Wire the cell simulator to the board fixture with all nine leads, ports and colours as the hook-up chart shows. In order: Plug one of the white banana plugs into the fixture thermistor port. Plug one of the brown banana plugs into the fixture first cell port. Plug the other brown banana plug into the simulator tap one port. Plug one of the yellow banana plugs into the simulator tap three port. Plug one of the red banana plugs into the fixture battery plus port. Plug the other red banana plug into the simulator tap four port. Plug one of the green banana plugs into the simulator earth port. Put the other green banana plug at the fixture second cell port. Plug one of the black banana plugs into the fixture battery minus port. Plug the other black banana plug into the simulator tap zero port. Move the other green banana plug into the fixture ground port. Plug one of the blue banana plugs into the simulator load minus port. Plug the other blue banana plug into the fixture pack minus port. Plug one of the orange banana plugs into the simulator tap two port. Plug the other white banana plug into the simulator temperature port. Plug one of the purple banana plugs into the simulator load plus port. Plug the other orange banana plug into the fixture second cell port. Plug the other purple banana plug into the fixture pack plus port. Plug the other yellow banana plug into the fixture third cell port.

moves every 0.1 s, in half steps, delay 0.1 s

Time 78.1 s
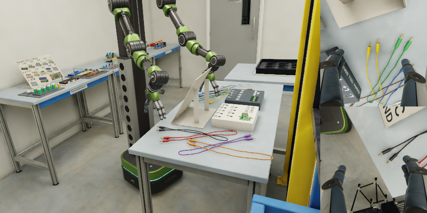C521 R482639582500600500569500428126t500425646i512574647m488574647e458555644 L574639664500600500431500572126t500575645i512426647m488426647e544554721

R499496504 L499498504
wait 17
R501498503498500499500 Lt500499500i500501500m500501500
R514496496489496496500 Lt500491500i500509500m500509500
R528492493478492490500 Lt500488500i500512500m500512500
R547480505465486484500 Lt500489500i500511500m500511500
R557468526456482479500 Lt500489500i500511500m500511500
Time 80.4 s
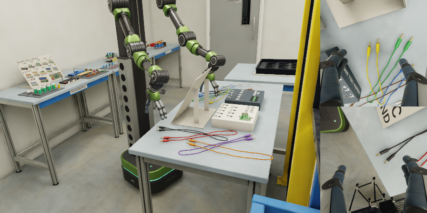C521 R484639581502600495570495429126t500425646i512574647m488574647e458558646 L574639664500600500431500572116t500567646i512434647m488434647e544554721

R561452557451480477500 Lt500489500i500511500m500511500
R558436579451480475500 Lt500489500i500511500m500511500
R553422600454480474500 Lt500489500i500511500m500511500
R549414612458480473500 Lt500489497i500511496m500511496
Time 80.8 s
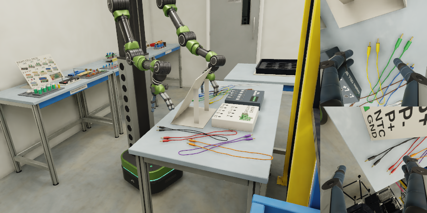C521 R495632587517594470575468442126t500425646i512574647m488574647e452572667 L574639664500600500431500572090t500554646i512447647m488447647e544554721

R547412622465480473500 Lt500489493i500511492m500511492
R550414627469482475500 Lt500488487i500513486m500513486
R557424631475482475500 Lt500488486i500512487m500512487
R564436634481484475500 Lt500489490i500511491m500511491
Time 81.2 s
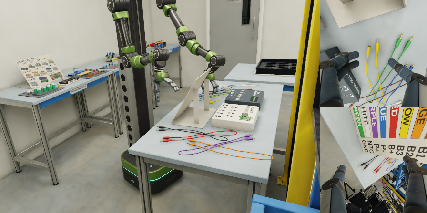C521 R504617607535581453574445461126t500425646i512574647m488574647e441579690 L574639664500600500431500572060t500540639i512463639m488463639e544554721

R569454631489484477500 Lt500489495i500510496m500510496
R572470624494486479500 Lt500490498i500511499m500511499
R565484607499488483500 Lt500498499i500501500m500501500
R555494586501490485500 Lt500493496i500505498m500505498
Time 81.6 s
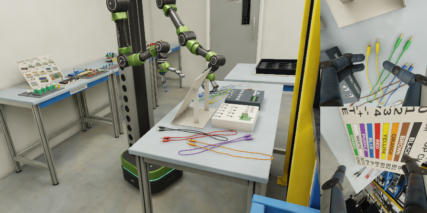C521 R515607629549571450569433473126t500425646i512574647m488574647e432581700 L574639664500600500431500572033t500526629i512476630m488476630e544554721

R534498556 Lt500496500i500505500m500505500
R516500529 Li500504500m500504500
Lt500498502i500503501m500503501
Lt500496499i500503499m500503499
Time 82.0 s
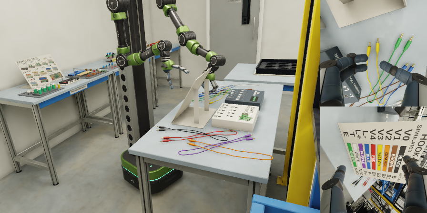C521 R523607640555568452566429475126t500425646i512574647m488574647e430581702 L574639664500600500431500572023t500521628i512481630m488481630e544554721

Lt500490495i500508497m500508497
Lt500499500i500501500m500501500
Lt500502502
hold
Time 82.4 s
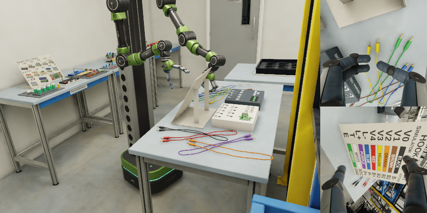C521 R523607640556568452566429475126t500425646i512574647m488574647e430581702 L574639664500600500431500572011t500514626i512486629m488486629e544554721

R499498504 Li500498501m500498501
hold
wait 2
R480498510t500507500i500493500m500493500 L496502501489502494500
R457502521502500501500t500512500i500488500m500488500 L492504499480506489500
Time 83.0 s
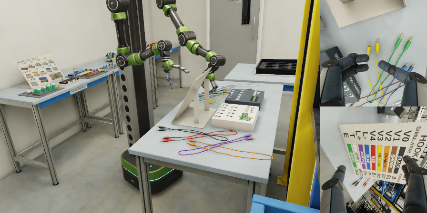C521 R523607640556568452566429475126t500425646i512574647m488574647e430581702 L574639664500600500431500572018t500518629i512483630m488483630e544554721

R426510536506504502500t500511500i500489500m500489500 L487506500471508486500
R405518548510508501500t500511499i500490499m500490499 L485504499470508483500
R388526555514514503500t500511500i500489500m500489500 L487506500470508483500
R381530557516518503500t500511500i500489500m500489500 L489506502472506484500
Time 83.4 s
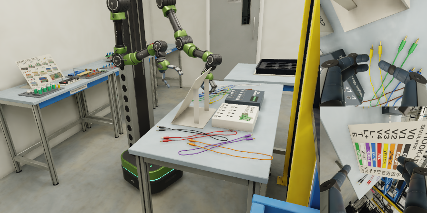C521 R513608645554570453566430472105t500438646i512560647m488560647e421580707 L573640663507599486434515574018t500518629i512483630m488483630e538564731

R379534558519520506500t500512500i500488500m500488500 L499502523479502488500
R376536559519522506500t500511497i500489497m500489497 L511498548489492494500
R378536560521522507500t500511493i500489493m500489493 L524498578494474498500
R378536560520520505500t500513487i500487487m500487487 L530498597496456501500
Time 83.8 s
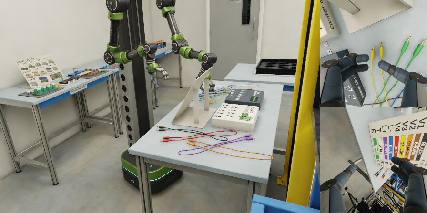C521 R492614655547576455563435458076t500453645i512546646m488546646e404576718 L572641666514595473437529572018t500518629i512483630m488483630e532571741

R383534558518518504500t500512487i500488487m500488487 L531500608497440501500
R390532556515516505500t500511491i500489491m500489491 L531500608497432501500
R406528546511512504500t500510496i500490496m500490496 L530500605497426501500
R426524536508508503500t500509498i500491498m500491498 L530502599497424503500
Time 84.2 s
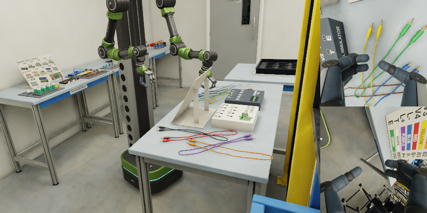C521 R471620665540582459559442444045t500468631i512530632m488530632e392567733 L578641683521595477418530548018t500518629i512483630m488483630e528576755

R454514523506506502500i500494499m500494499 L529502594498422506500
Rt500506499i500495499m500495499 L529502590498422506500
Rt500505500i500495500m500495500 L527502587497420508500
R498502499500500500500t500502499i500499500m500499500 L526504585497420508500
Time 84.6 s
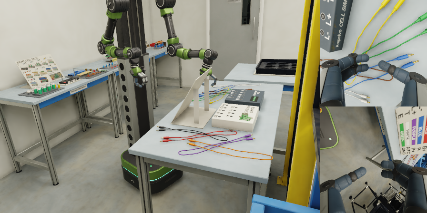C521 R461623670538584460558445439028t500477630i512522630m488522630e390562742 L583641700527595487404528506018t500518629i512483630m488483630e523579765

Rt500507496i500494498m500494498 L526504585499420510500
R497500501t500502499i500499500m500499500 L528502586498420512500
Rt500506497i500495498m500495498 L528502586495420513500
Rt500499501i500500501m500500501 L528502586495420513500
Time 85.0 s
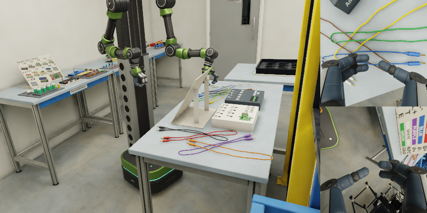C521 R461624669538584461558445439017t500483627i512517629m488517629e390561743 L588642715525597499411522460018t500518629i512483630m488483630e519580772

Rt500503499i500497499m500497499 L529504588495420513500
Rt500497503i500501502m500501502 L530504591495422515500
Ri500501501m500501501 L530506593492424516500
L531508595492424516500
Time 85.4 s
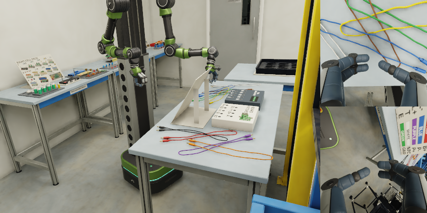C521 R461624670538584460558445439014t500484627i512516630m488516630e390561743 L593642730515599505439513422018t500518629i512483630m488483630e517581775

L532510599490426516500
L535510603490430516500
L533510602490440516500
L531512595491450514500
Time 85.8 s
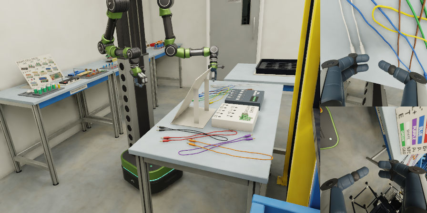C521 R461624670538584460558445439018t500481630i512517631m488517631e390561743 L599644747502600503478503403018t500518629i512483630m488483630e516581777

L524518578495464509500
L518520559496478505500
L509514535
hold
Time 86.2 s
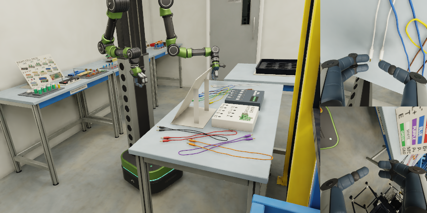C521 R461624670538584460558445439018t500481630i512517631m488517631e390561743 L603647762495600498503498400018t500518629i512483630m488483630e520580778

hold
hold
hold
hold
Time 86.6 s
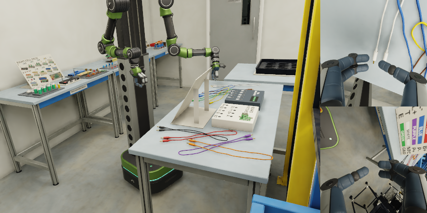C521 R461624670538584460558445439018t500481630i512517631m488517631e390561742 L604648764495600497504497400018t500518629i512483630m488483630e521580778

R498500499
L498498499
R499502497
hold
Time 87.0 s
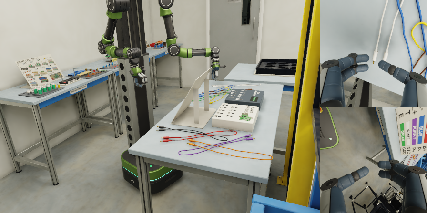C521 R461624670538584460558445439018t500481630i512517631m488517631e390561743 L604648763495600497504498400018t500518629i512483630m488483630e521580778

R498500499
hold
hold
L498520499500504500500
L497540497502510501500
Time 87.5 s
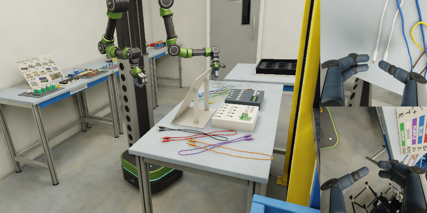C521 R461624669538584460558445439018t500481630i512517631m488517631e391561743 L604648763495600497504498400018t500518629i512483630m488483630e521580778

L495552496503514499500
L497548497503514499500
L496540499501510498500
L498532499
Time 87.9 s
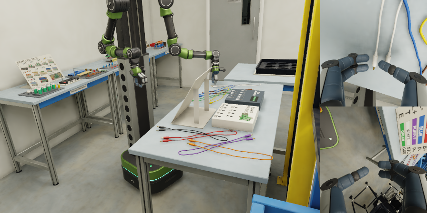C521 R461624669538584460558445439018t500481630i512517631m488517631e391561743 L603656763495600499496499400018t500518629i512483630m488483630e523580778

L498526499
L500520500
L500512500
hold
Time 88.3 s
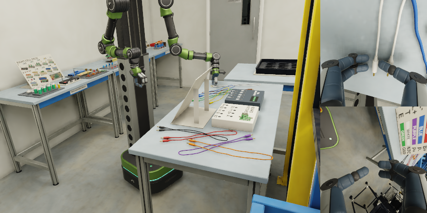C521 R461624669538584460558445439018t500481630i512517631m488517631e391561743 L603661763495600499495498400018t500518628i512483630m488483630e524580778

L497506501
Lt500501502
Lt500502502
Li500499501
Lt500498502i500503501m500504500
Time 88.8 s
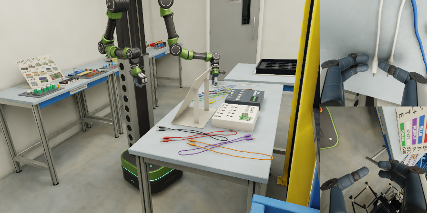C521 R461624669538584460558445439018t500481630i512517631m488517631e391561743 L603661763496600499495498400018t500518628i512483630m488483630e524580778

L497508501t500497501i500504500
Lt500496501m500505500
Lt500496501i500505500m500505500
Lt500496501m500505500
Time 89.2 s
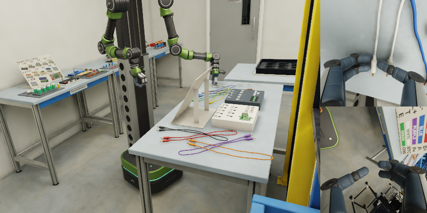C521 R461624669538584460558445439018t500481630i512517631m488517631e391561743 L603661762496600498495498400011t500514628i512486630m488487630e524580778

Lt500502501i500504501m500500501
Lt500501501i500499501m500501500
Lt500498499i500501499m500503498
Lt500494497i500503498m500505497
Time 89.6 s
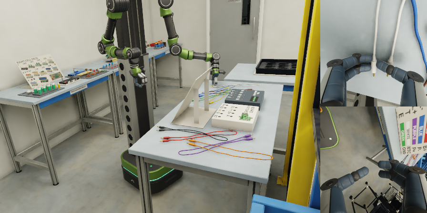C521 R461624669538584460558445439018t500481630i512517631m488517631e391561743 L603661763496600499495498400008t500514628i512489630m488489631e524580778

L498506499t500492496i500505498m500506497
L496488488m500506497
L494468468498502499500
L488446435494506494500
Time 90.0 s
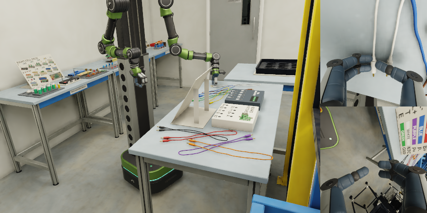C521 R461624669538584460558445439018t500481630i512517631m488517631e391562743 L603660762495600499495499400005t500511627i512490630m488489630e524580778

R498500499 L482436403491512489500i500505497
L476436378487518483500
L476438365482522477500
L476444359479524474500
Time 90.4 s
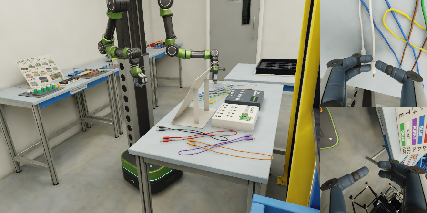C521 R461624669537584460558445439018t500481630i512517631m488517631e391562743 L601650745502600494487494401005t500511627i512490630m488489630e518580777

L475448356477524473500
L476450354477526473500
L475454356479526474500
L478456359481524476500
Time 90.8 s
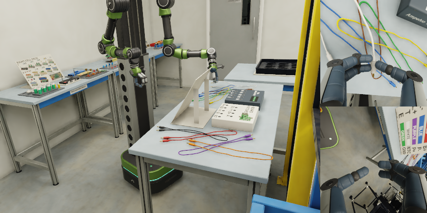C521 R461624669538584460558445439018t500481630i512517631m488517631e391562743 L597641720516597481471486405005t500511627i512490630m488489630e513581777

L478460366482520479500
L482466384484514484500
L485474406489510488500
L492484442494506494500
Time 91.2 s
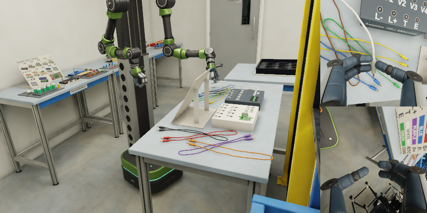C521 R461624669538584460558445439018t500481630i512517631m488517631e391562743 L594634697525592470459482411005t500511627i512490630m488489630e514581775

hold
hold
hold
L497500501498500499500
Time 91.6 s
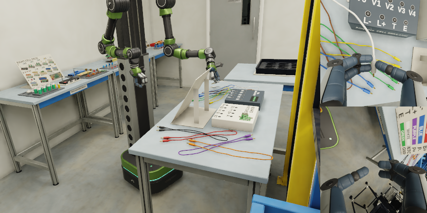C521 R461624669538584460558445439018t500481630i512517631m488517631e391561743 L593633692526591468457481412005t500511627i512490630m488489630e516581774

L497500501
hold
hold
B507498497
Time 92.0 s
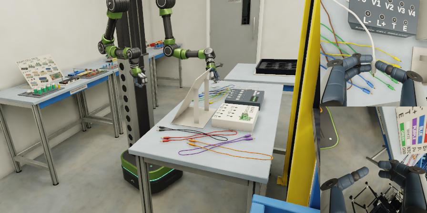C521 R461624669538584460558445439018t500481630i512517631m488517631e391561743 L593633692526591468457481412005t500511627i512490630m488489630e515581774

B518494492
B531489486
B541484481
B550481476
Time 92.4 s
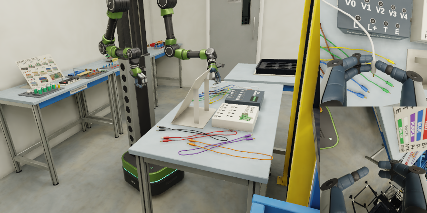C521 R462623662537583459556445438018t500481630i512517631m488517631e393561738 L595632681525591466454480413005t500511627i512490630m488489630e519581766

B555479474
B557478473
B556479474
B552481475
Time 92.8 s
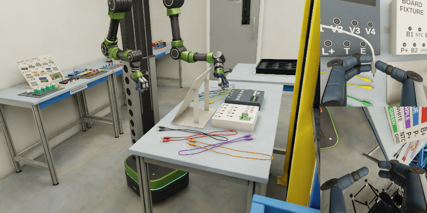C521 R465624637533584457551446433018t500481630i512517631m488517631e401562720 L599633645522591465448481417005t500511627i512490630m488489630e528581740

B544484479
B534487484
B523491489
B511496495
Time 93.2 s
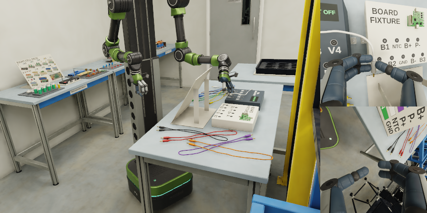C521 R465624619531584455547446430018t500481630i512517631m488517631e407561705 L599633620520591464443481420005t500511627i512490630m488489630e535581717

hold
hold
hold
hold
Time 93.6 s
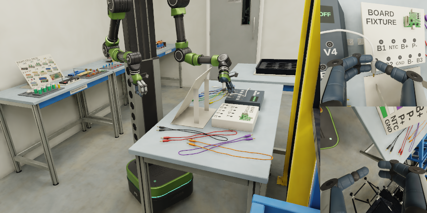C521 R465624619531584455547445431018t500481630i512517631m488517631e408561703 L599633620520591464443481420005t500511627i512490630m488489630e535581713

hold
hold
hold
hold
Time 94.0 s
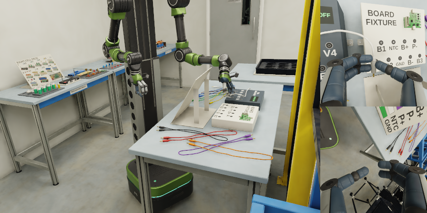C521 R465624618530584455547446430018t500481630i512517631m488517631e408562703 L599633619520591464443481420005t500511627i512490630m488489630e536581713

hold
L499492491492504491500
L499488477484508480500
L498486461472512465500
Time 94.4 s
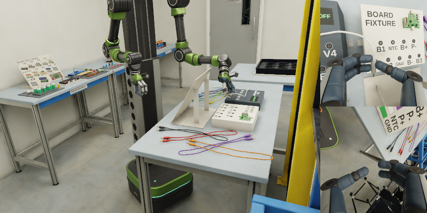C521 R465624619531584455547445430018t500481630i512517631m488517631e408562703 L599632618522590462441481421005t500511627i512490630m488489630e536581713

L498486457463516454500
L496486456459520448500
L496488461457520445500
L497490465459518448500
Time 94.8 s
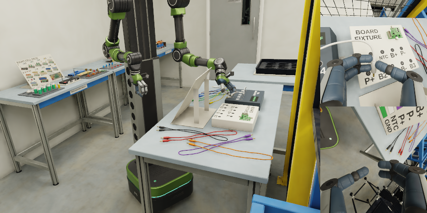C521 R465624619531584455547445430018t500481630i512517631m488517631e408562703 L599630610539571442429483432005t500511627i512490630m488489630e532581717

L500494468460518450500
L503494467463518454500
L503496467465516454500
L501498465467516455500
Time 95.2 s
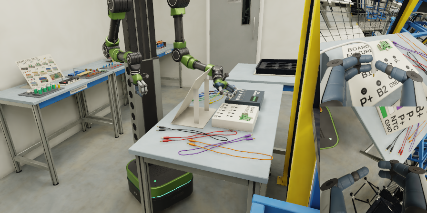C521 R465624619531584455547445430018t500481630i512517631m488517631e408561703 L600628603548543423418491443005t500511627i512490630m488489630e531581718

L500502462466516457500
L500506462469514462500
L501510465473512468500
L503518473482508477500
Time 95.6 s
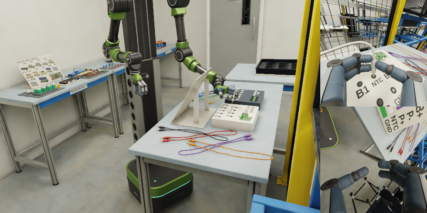C521 R465624619531584455547445430018t500481630i512517631m488517631e408561703 L600628597548515414413501451005t500511627i512490629m488489630e536580712

L500522481490506486500
L499518489
hold
hold
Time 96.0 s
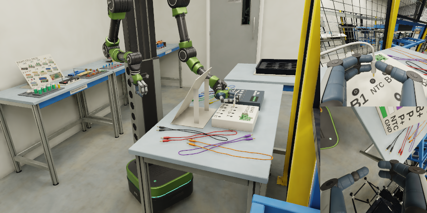C521 R465624619530584455547446430018t500481630i512517631m488517631e408561703 L600631593546505412411506454005t500511627i512490629m488489630e542579705

hold
L503508499499500497500
L506518496497498497500
L506524494497498497500
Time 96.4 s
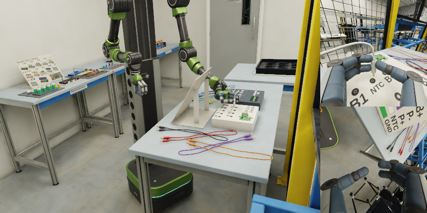C521 R465624619531584455547445430018t500481630i512517631m488517631e408561703 L600632593546505411411506454005t500511627i512490629m488489630e543579704

L501522496
L500516500
L499514502
L499510502
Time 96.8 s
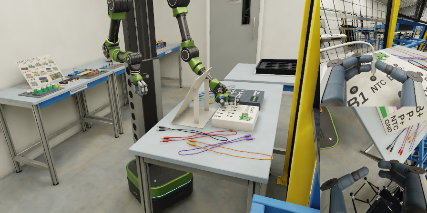C521 R465624618530584455547446430018t500481630i512517631m488517631e408561703 L601636592547503412412506453005t500511627i512490629m488489630e547578700

L499510502
L499512502
L499510502
L499508502
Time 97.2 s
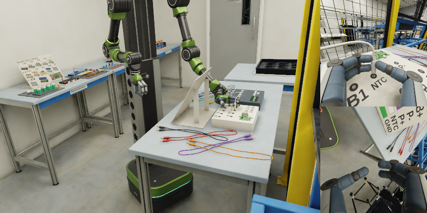C521 R465624619531584455547445430018t500481630i512517631m488517631e408561703 L601638592547503412412506453005t500511627i512490629m488489630e548577698

L497504501
hold
hold
L497502503508500503500t500490494i500508496m500510495
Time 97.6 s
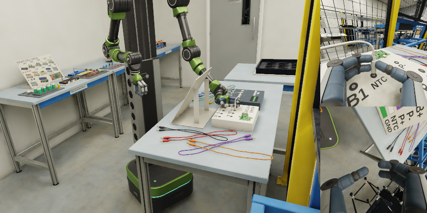C521 R465624619531584455547445430018t500481630i512517631m488517631e408561703 L601638592547503412412506453005t500511627i512490630m488489630e549577697

L496504505515500505500t500488493i500510495m500511494
L498506506t500488492i500510494
L498512506t500488492m500512493
L499516504504500501500i500511494
